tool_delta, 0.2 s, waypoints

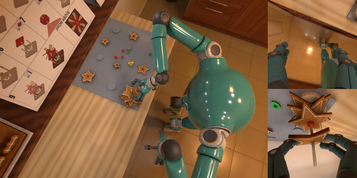R 6 927 278, -65 75 -11, 10 -6 -99, 54, tips 0 -40 138, 12 37 132, -12 25 129. L 140 829 -37, -1 100 -1, 10 1 100, 126, tips 0 75 145, 12 -74 147, -12 -74 147. Base. Camera 1058, 2 95 31, 100 -2 0

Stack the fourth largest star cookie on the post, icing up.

R520498523500500500485t500508499i500488497m500500500 L500500500
